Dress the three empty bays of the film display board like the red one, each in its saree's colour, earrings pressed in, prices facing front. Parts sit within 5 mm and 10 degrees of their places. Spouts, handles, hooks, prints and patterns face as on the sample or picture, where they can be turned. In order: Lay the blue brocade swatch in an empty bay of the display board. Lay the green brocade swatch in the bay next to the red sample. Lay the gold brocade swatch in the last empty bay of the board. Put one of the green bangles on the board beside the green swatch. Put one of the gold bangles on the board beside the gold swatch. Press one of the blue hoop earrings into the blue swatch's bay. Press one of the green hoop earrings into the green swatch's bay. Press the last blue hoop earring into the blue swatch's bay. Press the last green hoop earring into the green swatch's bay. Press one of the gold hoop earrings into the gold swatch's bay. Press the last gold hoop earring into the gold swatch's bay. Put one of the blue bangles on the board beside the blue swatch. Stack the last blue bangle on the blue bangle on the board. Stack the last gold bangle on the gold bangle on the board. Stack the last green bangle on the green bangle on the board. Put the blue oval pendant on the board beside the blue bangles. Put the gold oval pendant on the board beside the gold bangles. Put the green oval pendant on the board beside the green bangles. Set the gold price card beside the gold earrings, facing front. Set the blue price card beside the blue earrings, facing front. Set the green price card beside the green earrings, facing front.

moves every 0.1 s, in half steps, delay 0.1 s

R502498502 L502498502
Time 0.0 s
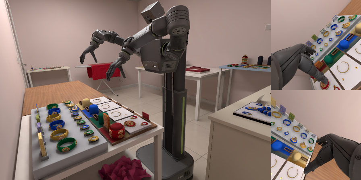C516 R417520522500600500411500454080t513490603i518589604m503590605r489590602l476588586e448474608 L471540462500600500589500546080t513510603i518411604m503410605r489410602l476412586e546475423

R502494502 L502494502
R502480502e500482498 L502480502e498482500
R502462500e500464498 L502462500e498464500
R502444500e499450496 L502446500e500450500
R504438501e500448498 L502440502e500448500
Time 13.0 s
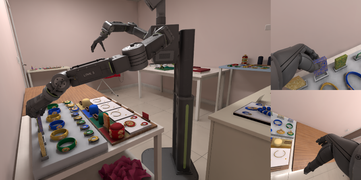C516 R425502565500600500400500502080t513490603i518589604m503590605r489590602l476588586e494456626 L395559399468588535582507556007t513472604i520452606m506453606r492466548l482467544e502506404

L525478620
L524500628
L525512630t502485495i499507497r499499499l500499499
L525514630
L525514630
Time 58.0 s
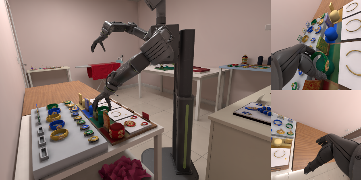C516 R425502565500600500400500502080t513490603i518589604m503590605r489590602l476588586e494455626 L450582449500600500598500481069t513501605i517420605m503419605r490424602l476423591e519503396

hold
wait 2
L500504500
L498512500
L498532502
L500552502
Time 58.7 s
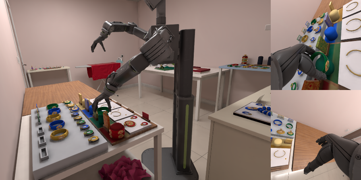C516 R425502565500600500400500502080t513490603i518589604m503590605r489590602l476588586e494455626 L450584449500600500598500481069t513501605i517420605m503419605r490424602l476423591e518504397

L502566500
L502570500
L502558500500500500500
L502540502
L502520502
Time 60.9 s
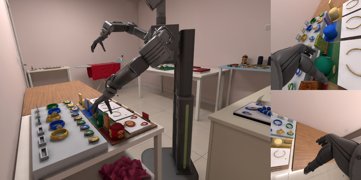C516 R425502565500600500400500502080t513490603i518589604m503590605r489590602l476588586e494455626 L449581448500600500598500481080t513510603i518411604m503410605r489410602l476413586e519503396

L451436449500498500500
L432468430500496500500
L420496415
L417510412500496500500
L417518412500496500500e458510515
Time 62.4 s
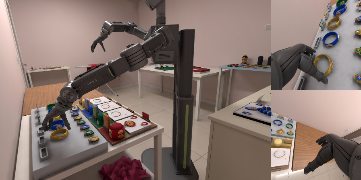C516 R425502565500600500400500502080t513490603i518589604m503590605r489590602l476588586e494456626 L408585405500600500599500488080t513510603i518411604m503410605r489410602l476413586e498510408

hold
hold
hold
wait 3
L503518506t500496501i500507501m500505500r500506500l500504502
L504534510500502500500
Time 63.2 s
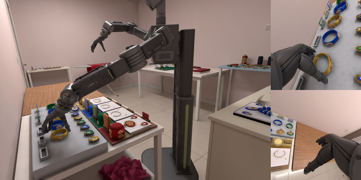C516 R425502565500600500400500502080t513490603i518589604m503590605r489590602l476588586e494456626 L408587405500600500599500488080t513510604i518413605m503411605r489411602l476414587e498512408

L504534510t500495501i500507501m500505500r500505500l500504502
L503520506t500494500i500505500m500505500r500506500l500505502
Lt500494500i500505500m500505500r500506500l500505502
Lt499500500i500499500m500505500r500506500l500506502
Lt500501500i500499500m500505500r500506500l500505501
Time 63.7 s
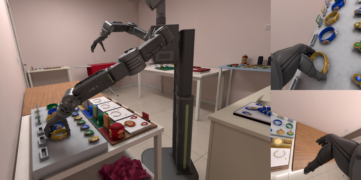C516 R425502565500600500400500502080t513490603i518589604m503590605r489590602l476588586e494456626 L408592406500600500599500488072t513504604i518419605m503419605r490421602l477426592e497515410

Lm500505500r500506500l500504500
Lt500491501i500504500m501500500r500502500l499495499
Lt500484502i500507501m501500500
Lt500479501i500509501m500501500l499493498
Lt500482501m500504500r500503500
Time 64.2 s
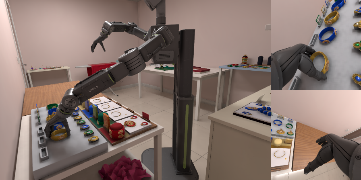C516 R425502565500600500400500502080t513490603i518589604m503590605r489590602l476588586e494456626 L408592406500600500599500488069t513502605i518420605m504419605r489424602l477426592e496515410

Lt501484501i499510501m500505500
Lm500506500
Lt500485501r500504500
hold
hold
L502480502
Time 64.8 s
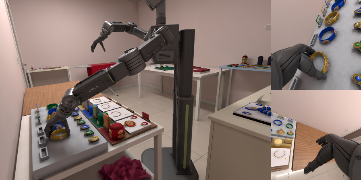C516 R425502565500600500400500502080t513490603i518589604m503590605r489590602l476588586e494456626 L408592406500600500599500487069t513502605i518420605m503420605r489425602l477425592e496515410

L503460506
L501438522
L503428544
L501440581e502458486
L499460611500502500500e489470498
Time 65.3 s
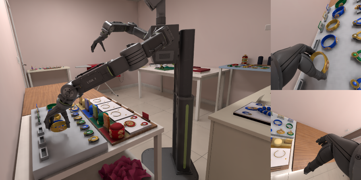C516 R425502565500600500400500502080t513490603i518589604m503590605r489590602l476588586e494455626 L408581412500600500599500488069t513502605i517420605m503420605r489425602l477425592e499507406

L499476632
L498482638
L498482638500502500500
L497482636
L497482636502504500500
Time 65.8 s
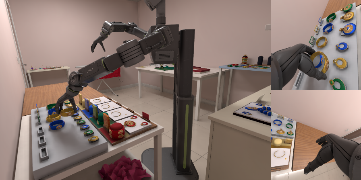C516 R425502565500600500400500502080t513490603i518589604m503590605r489590602l476588586e494456626 L406577442500600499599500486069t513502605i517420605m503420605r489425602l477425592e494506409

L497482636t498484501i500509501m500504500r501503500
L500482638502504500500e451510548
L499484636e446510557
L497484636e447510563
L497484636500502502500e446514571
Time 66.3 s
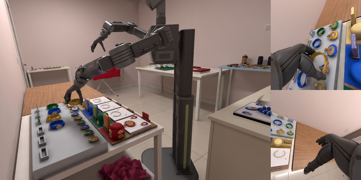C516 R425502565500600500400500502080t513490603i518589604m503590605r489590602l476588586e494455626 L405573472501600500599499484069t512502605i518421606m503420605r489425602l477425592e483509420

L498488638e448516579
L499494636500504502500e447516587
L499498636t501484501
L499500634
L498502628500502500500
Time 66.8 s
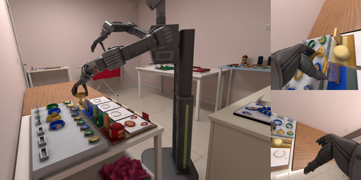C516 R425502565500600500400500502080t513490603i518589604m503590605r489590602l476588586e494455626 L404572502500600500598500482069t512502605i518421606m503420605r489425602l477425592e472512438

L500510613
L500530577
L502550538
L502550510e502520526
L504538499
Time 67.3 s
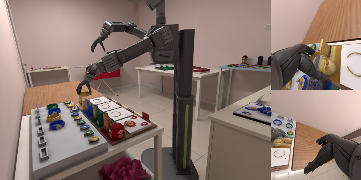C516 R425502565500600500400500502080t513490603i518589604m503590605r489590602l476588586e494455626 L403579518500600500598499482069t512502605i518421606m503420605r489425602l477425592e469518453

L504520497
hold
L502500498
hold
hold
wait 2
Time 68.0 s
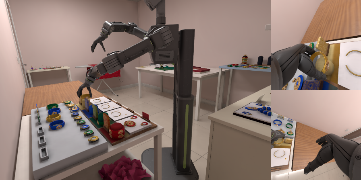C516 R425502565500600500400500502080t513490603i518589604m503590605r489590602l476588586e494455626 L403582518500600500598500481069t512502605i518421606m503420605r489425602l477425592e470518454

L501498496
hold
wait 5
L502504500500502498500
L500510500502502498500
L500530500
